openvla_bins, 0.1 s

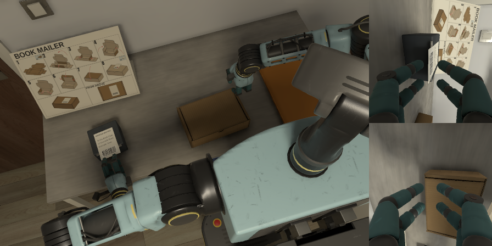R 191 -144 1087, -1 20 98, 36 92 -19, 19, tips 18 -18 131, 19 18 131, -19 17 131, -19 -18 131. L -265 142 1084, -35 -68 64, -18 -62 -76, 22, tips 18 19 131, 19 -19 131, -19 -19 131, -19 19 131. Base. Camera 1977, -9 -43 -90

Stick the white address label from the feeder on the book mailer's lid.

128 128 128 128 128 128 44 128 128 128 128 128 128 128 128 128 128 128 128 126 124 131 128 128 128 49 128 128 128 128 128 128 128 128 128 128 128 128 128 128 128
